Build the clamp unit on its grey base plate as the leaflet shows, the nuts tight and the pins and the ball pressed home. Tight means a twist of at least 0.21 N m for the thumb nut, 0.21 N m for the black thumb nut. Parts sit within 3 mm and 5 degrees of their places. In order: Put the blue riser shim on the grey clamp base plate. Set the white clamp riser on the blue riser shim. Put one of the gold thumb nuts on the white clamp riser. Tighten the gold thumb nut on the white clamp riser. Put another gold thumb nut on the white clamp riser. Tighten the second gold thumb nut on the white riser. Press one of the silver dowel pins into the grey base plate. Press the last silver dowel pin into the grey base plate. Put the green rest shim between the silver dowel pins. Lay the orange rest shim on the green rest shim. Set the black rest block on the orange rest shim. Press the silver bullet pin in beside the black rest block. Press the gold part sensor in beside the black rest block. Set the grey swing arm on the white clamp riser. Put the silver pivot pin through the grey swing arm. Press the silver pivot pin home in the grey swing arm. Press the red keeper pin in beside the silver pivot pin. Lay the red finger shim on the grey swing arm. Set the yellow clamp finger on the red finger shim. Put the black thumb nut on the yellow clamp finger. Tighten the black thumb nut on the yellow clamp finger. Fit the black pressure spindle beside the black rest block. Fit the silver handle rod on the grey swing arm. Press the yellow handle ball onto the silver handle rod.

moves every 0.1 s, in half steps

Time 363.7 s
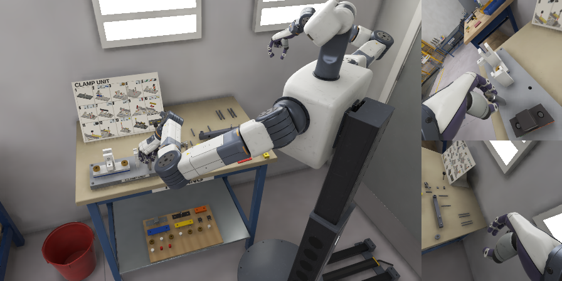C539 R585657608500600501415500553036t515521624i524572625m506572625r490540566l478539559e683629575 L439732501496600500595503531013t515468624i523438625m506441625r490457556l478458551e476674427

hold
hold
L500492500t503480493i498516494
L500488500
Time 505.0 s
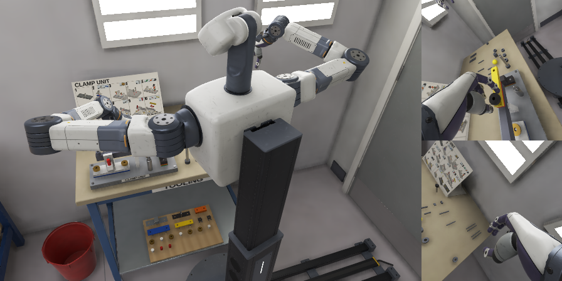C539 R552657584500600501432500573036t515521624i524572625m506572625r490540566l478539559e639630528 L425712509501600500416501446009t497470625i532436626m507456572r490459565l479460559e389637423

Lt514509500i487492500
Lt517507500i484494500
Lt513502500i489499500
Lt506494499i495506499
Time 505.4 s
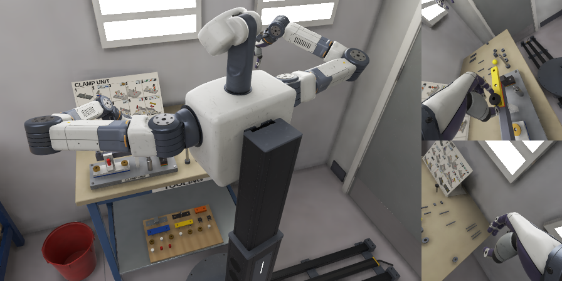C539 R552657584500600501432500573036t515521624i524572625m506572625r490540566l478539559e639630528 L425712509501600500416501446018t515476625i515430626m507456572r490459565l479460559e389637423

Lt502487498i500513498
Lt501485497i502515497
Lt497487497i502514497
Lt497487496
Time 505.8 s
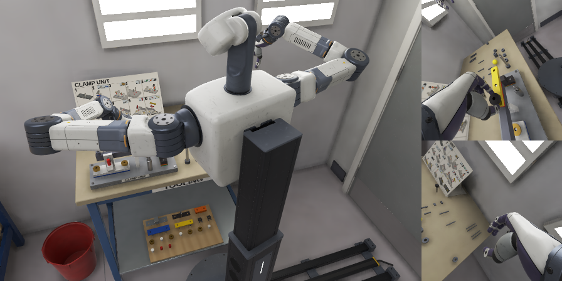C539 R552657584500600501432500573036t515521624i524572625m506572625r490540566l478539559e639630528 L425712509501600500416501446013t514473625i515434626m507456572r490459565l479460559e389637423

Lt496486496i503514496
Lt497485497i505514496
Lt497485497i506515496
Lt498484498i505515496
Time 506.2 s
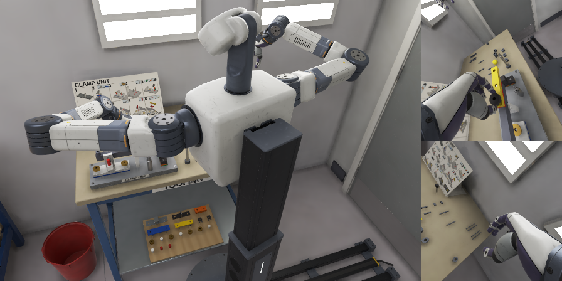C539 R552657584500600501432500573036t515521624i524572625m506572625r490540566l478539559e639630528 L425711510501600500416501446009t506469624i522435626m507456572r490459565l479460559e389637424

Lt499484498i503516496
Lt502484499i501517496
Lt503486499
Lt497502500i503502499
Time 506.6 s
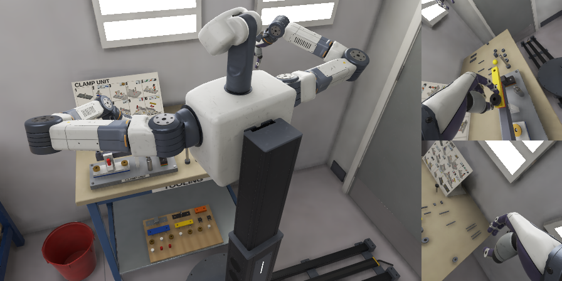C539 R552657584500600501432500573036t515521624i524572625m506572625r490540566l478539559e639630528 L425711510501600500416501446000t500463624i529439626m507456572r490459565l479460559e389637424

Lt496505500i504499499
Lt497506500i503498499
Lt502508500i497495500
Lt510509500i489492500
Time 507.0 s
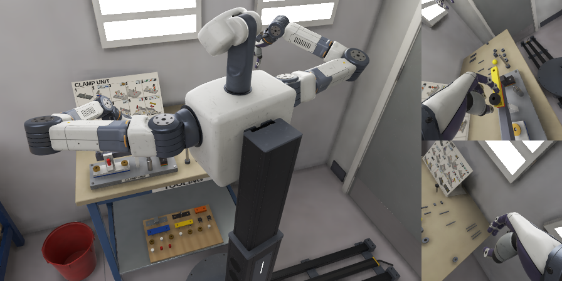C539 R552657584500600501432500573036t515521624i524572625m506572625r490540566l478539559e639630528 L425712509501600500416501446010t499470624i530435625m507456572r490459565l479460559e389637423

Lt517509500i484493500
Lt516505500i487497500
Lt509498500i493503500
Lt503490498i499511498
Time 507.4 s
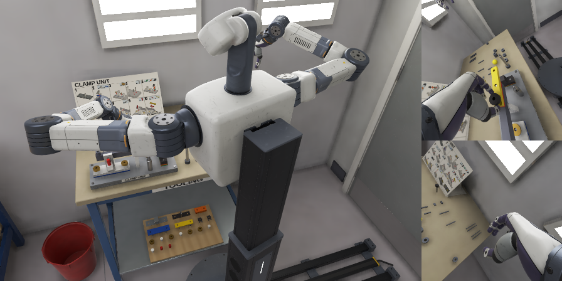C539 R552657584500600501432500573036t515521624i524572625m506572625r490540566l478539559e639630528 L425712509501600500416501446018t515476624i515431626m507456572r490459565l479460559e389637423

Lt501485497i502515497
Lt497486497i502514497
hold
Lt496487497i503514496
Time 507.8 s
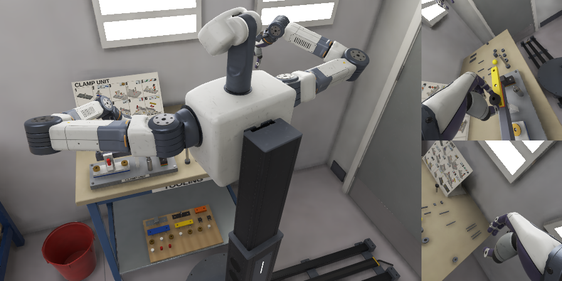C539 R552657584500600501432500573036t515521624i524572625m506572625r490540566l478539559e639630528 L425712509501600500416501446013t514473624i515434626m507456572r490459565l479460559e389637423

Lt497485497i504514496
Lt496484497i505515496
Lt497483497i505515496
Lt498483497i504516496
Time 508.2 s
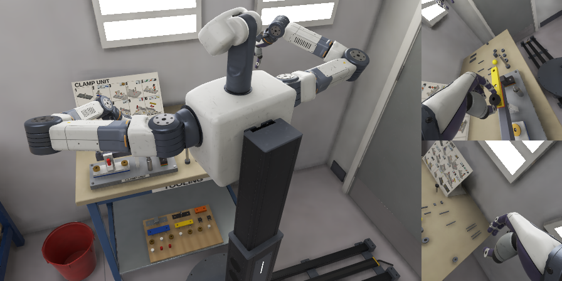C539 R552657584500600501432500573036t515521624i524572625m506572625r490540566l478539559e639630528 L425711509501600500416501446009t507470625i522435626m507456572r490459565l479460559e389637423

Lt500483498i502516496
Lt502484498i499516496
Lt496499500i502503500
Lt495502500i503500500
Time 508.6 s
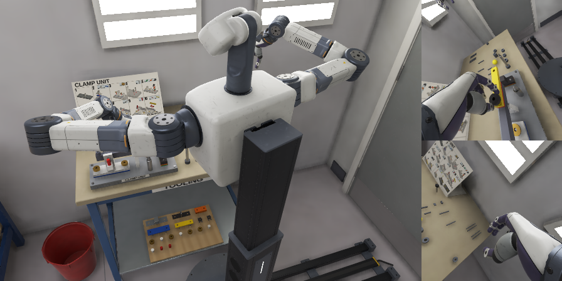C539 R552657584500600501432500573036t515521624i524572625m506572625r490540566l478539559e639630528 L425711509501600500416501446003t500466625i530439626m507456572r490459565l479460559e389637423

Lt495503500i504498500
Lt499505500i500496499
Lt507508500i492493499
Lt515509500i486492500
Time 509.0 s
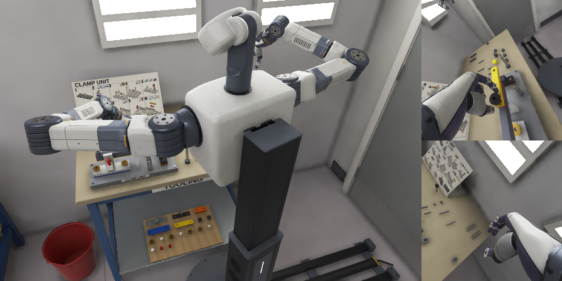C539 R552657584500600501432500573036t515521624i524572625m506572625r490540566l478539559e639630528 L425712509501600500416501446010t499470625i530435625m507456572r490459565l479460559e389637423

Lt517507500i485494500
Lt511501499i490500500
Lt505493499i496508499
Lt502486497i501514497
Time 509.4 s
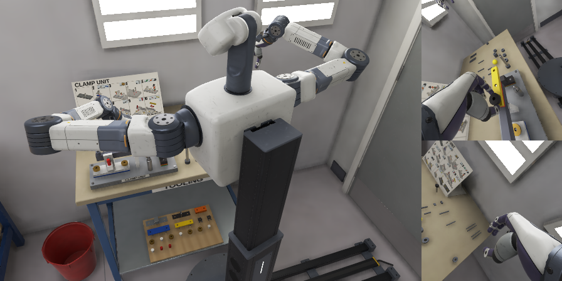C539 R552657584500600501432500573036t515521624i524572625m506572625r490540566l478539559e639630528 L425712509501600500416501446013t515473624i515433625m507456572r490459565l479460559e389637424

Lt501485497i502515497
Lt497488497
Lt497487497i503513497
Lt496487497i504514496
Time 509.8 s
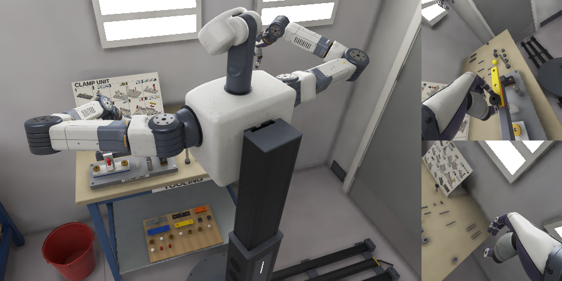C539 R552657584500600501432500573036t515521624i524572625m506572625r490540566l478539559e639630528 L425711509501600500416501446012t513472624i516434626m507456572r490459565l479460559e389637424

Lt496486497i505514496
Lt496485497i504515496
Lt497484498i504516496
Lt499483498i503516496
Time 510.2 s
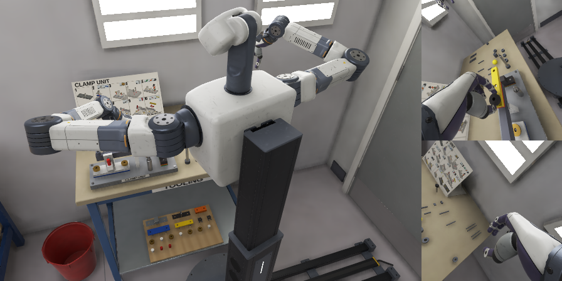C539 R552657584500600501432500573036t515521624i524572625m506572625r490540566l478539559e639630528 L425711509501600500416501446009t506469624i523436626m507456572r490459565l479460559e389637423

Lt500483498i501516496
Li498516496
Lt495500500i503502500
Lt494503499i504499499
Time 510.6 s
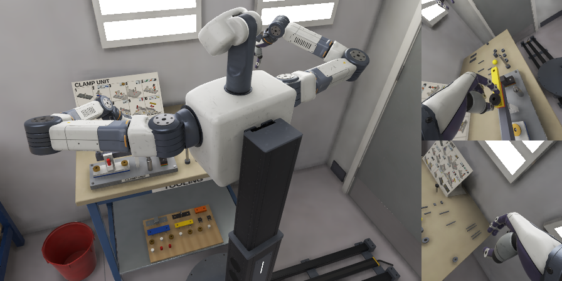C539 R552657584500600501432500573036t515521624i524572625m506572625r490540566l478539559e639630528 L425711509501600500416501446003t499465625i531439626m507456572r490459565l479460559e389637423

Lt497505500i502497499
Lt504508500i496494499
Lt512510500i488492500
Lt517508500i484493500
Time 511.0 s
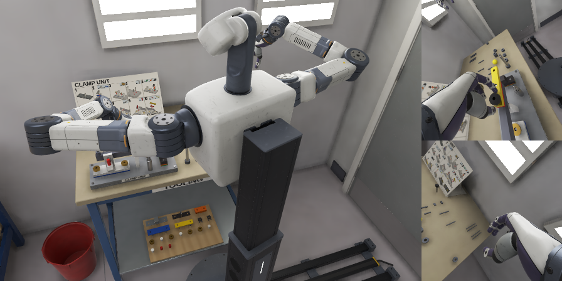C539 R552657584500600501432500573036t515521624i524572625m506572625r490540566l478539559e639630528 L425712509501600500416501446015t505474625i524431625m507456572r490459565l479460559e389637423

Lt514504500i488497500
Lt508496499i494504499
Lt502488498i499512498
Lt501485497i501516497
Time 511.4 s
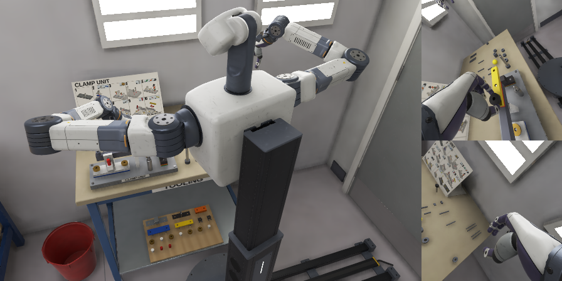C539 R552657584500600501432500573036t515521624i524572625m506572625r490540566l478539559e639630528 L425712509501600500416501446013t516472624i515433625m507456572r490459565l479460559e389637424

Lt497487497i502514497
Li503514497
Lt497487497i504514496
Lt496486497i504514496
Lt496485497i505515496
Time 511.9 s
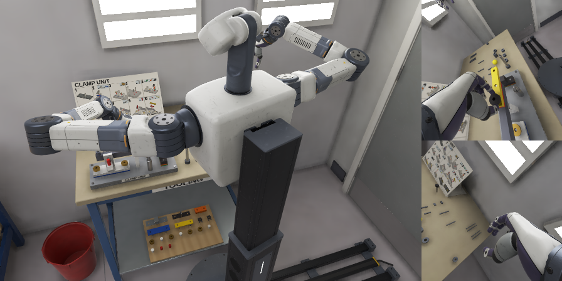C539 R552657584500600501432500573036t515521624i524572625m506572625r490540566l478539559e639630528 L425711509501600500416501446012t512472624i518434626m507456572r490459565l479460559e389637424

Lt496483497i504516496
Lt497483498i503517496
Lt499483498i501517496
Lt501484498i499517496
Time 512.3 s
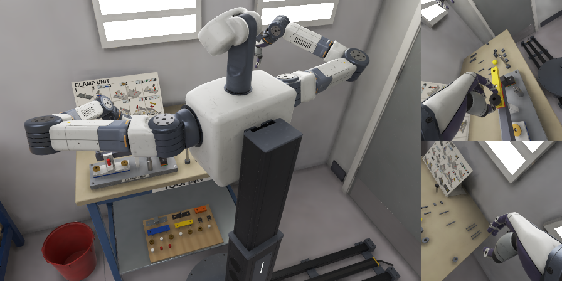C539 R552657584500600501432500573036t515521624i524572625m506572625r490540566l478539559e639630528 L425711509501600500416501446007t504468625i526436626m507456572r490459565l479460559e389637423

Lt496499500i503504499
Lt495502500i504500499
Lt496504500i503499499
Lt501506500i498496500
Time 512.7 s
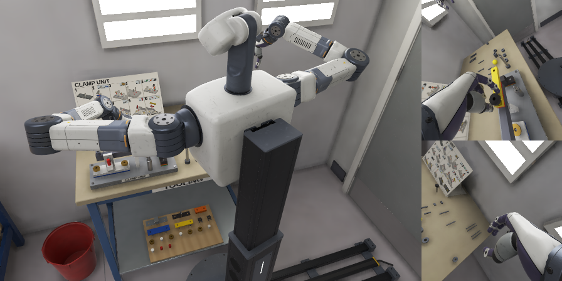C539 R552657584500600501432500573036t515521624i524572625m506572625r490540566l478539559e639630528 L425711509501600500416501446006t497467625i533438626m507456572r490459565l479460559e389637423

L500502500t509509500i491493500
Lt516509500i485492500
Lt516507500i485495500
Lt510499499i491501499
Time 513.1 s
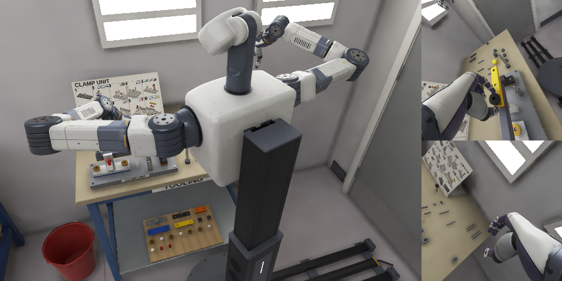C539 R552657584500600501432500573036t515521624i524572625m506572625r490540566l478539559e639630528 L425712509501600500416501446019t512477625i518429626m507456572r490459565l479460559e389637424

Lt504491498i497510498
Lt501485497i501515497
Lt498486497i503515497
Li502514497
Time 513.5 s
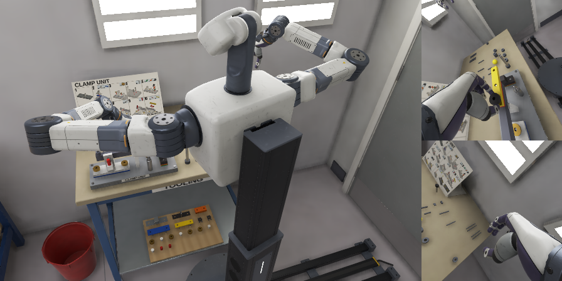C539 R552657584500600501432500573036t515521624i524572625m506572625r490540566l478539559e639630528 L425712509501600500416501446013t515472624i515434625m507456572r490459565l479460559e389637424

Lt497487497i503514497
Lt497486497i504514496
Lt496485497i505514496
Lt497484497i505515496
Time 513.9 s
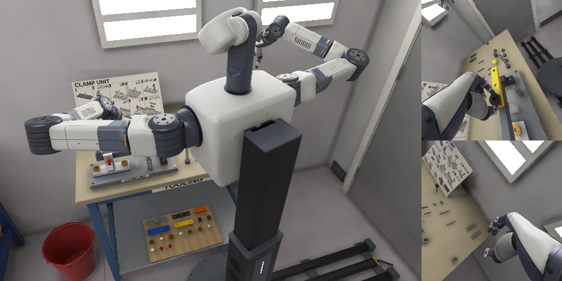C539 R552657584500600501432500573036t515521624i524572625m506572625r490540566l478539559e639630528 L425712510501600500416501446011t509471624i519435626m507456572r490459565l479460559e389637424

Lt498483498i504516496
Lt500484498i502516496
Lt502484499i500516496
Lt497499500i503504499
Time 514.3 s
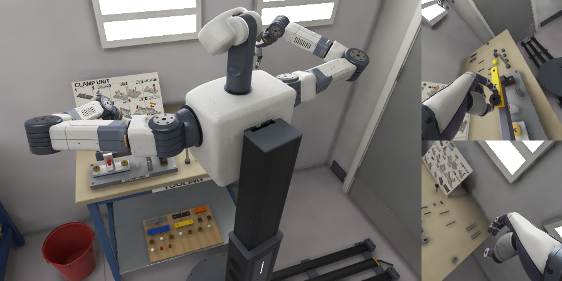C539 R552657584500600501432500573036t515521624i524572625m506572625r490540566l478539559e639630528 L425712510501600500416501446003t501465624i528438626m507456572r490459565l479460559e389637424

Lt496502500i504501499
Lt496505500i504499500
Lt499506501i501498500
Lt506508500i494494500
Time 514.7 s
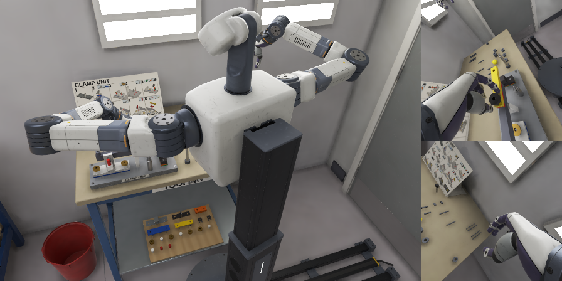C539 R552657584500600501432500573036t515521624i524572625m506572625r490540566l478539559e639630528 L425712509501600500416501446007t496469624i532437626m507456572r490459565l479460559e389637424

Lt514509500i487492500
Lt517507500i484493500
Lt513503499i489499499
Lt506494499i495507499
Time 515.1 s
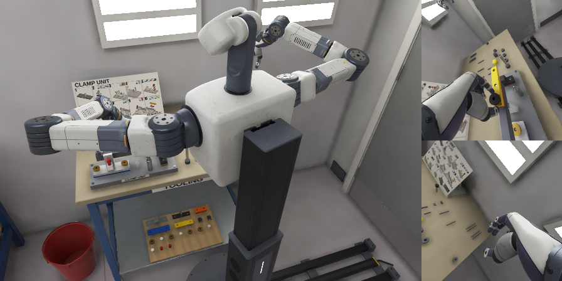C539 R552657584500600501432500573036t515521624i524572625m506572625r490540566l478539559e639630528 L425712509501600500416501446019t514476625i516429626m507456572r490459565l479460559e389637424

Lt502487498i500513498
Lt501485497i502515497
Lt497487497
Lt497487497i503514497
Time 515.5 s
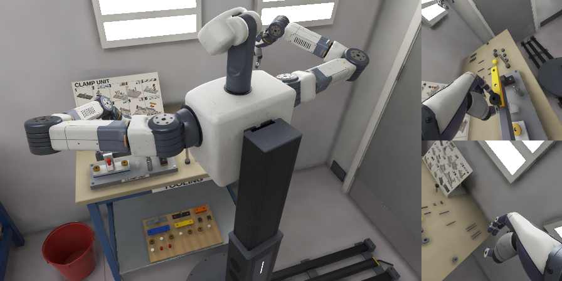C539 R552657584500600501432500573036t515521624i524572625m506572625r490540566l478539559e639630528 L425712509501600500416501446013t515473625i515434625m507456572r490459565l479460559e389637424

Lt497486496i504514496
Lt498486497i505514496
Lt497485497i505515496
Lt498484498i504515496
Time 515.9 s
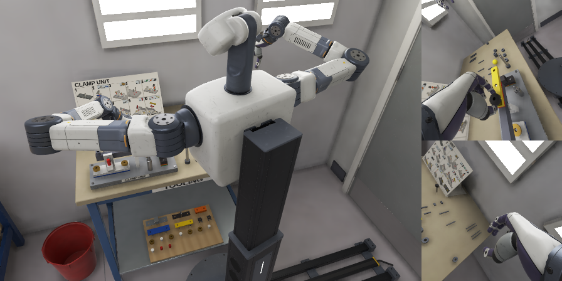C539 R552657584500600501432500573036t515521624i524572625m506572625r490540566l478539559e639630528 L425712510501600500416501446010t508470624i521435626m507456572r490459565l479460559e389637424

Lt499483498i502516496
Li501516496
Lt503486499i499516496
Lt497501500i504502499
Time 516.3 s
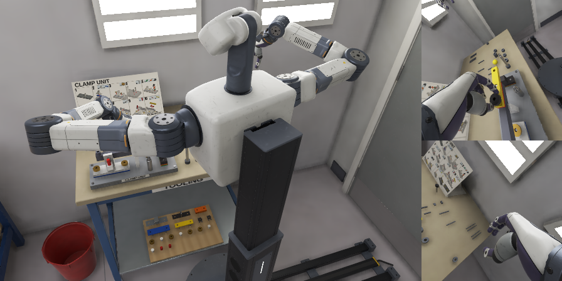C539 R552657584500600501432500573036t515521624i524572625m506572625r490540566l478539559e639630528 L425712510501600500416501446002t501464624i528438626m507456572r490459565l479460559e389637424

Lt495505500i504499499
Lt497506500i503498499
Lt502508501i497495500
Lt511509500i490492500
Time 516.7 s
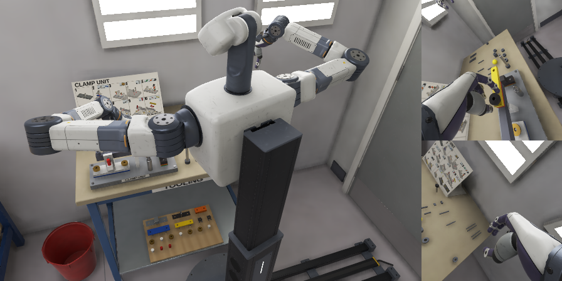C539 R552657584500600501432500573036t515521624i524572625m506572625r490540566l478539559e639630528 L425712509501600500416501446008t497469624i532437625m507456572r490459565l479460559e389637424

Lt517509500i484492500
Lt516505500i487496500
Lt509498500i493503500
Lt504489499i499511499
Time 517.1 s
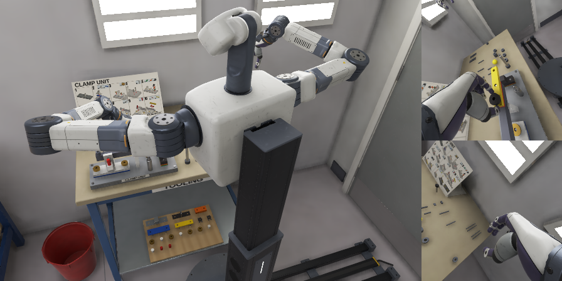C539 R552657584500600501432500573036t515521624i524572625m506572625r490540566l478539559e639630528 L425712509501600500416501446018t515476625i515430625m507456572r490459565l479460559e389637424

Lt501485497i501516497
Lt498486497i502514497
Lt497487497
Lt496486496i503514496
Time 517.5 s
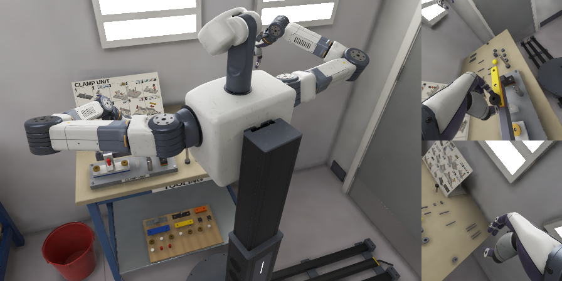C539 R552657584500600501432500573036t515521624i524572625m506572625r490540566l478539559e639630528 L425712509501600500416501446013t514473625i516434626m507456572r490459565l479460559e389637424

Lt496485497i504514496
Lt497484497i505514496
Lt497483497i505515496
Lt498483497i503516496
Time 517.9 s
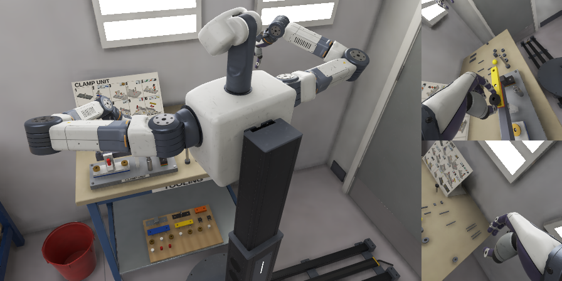C539 R552657584500600501432500573036t515521624i524572625m506572625r490540566l478539559e639630528 L425712509501600500416501446010t507470625i523435626m507456572r490459565l479460559e389637424

Lt499483498i501516496
Lt501484498i499516496
Lt496498500i503503500
Lt495502500i504500500
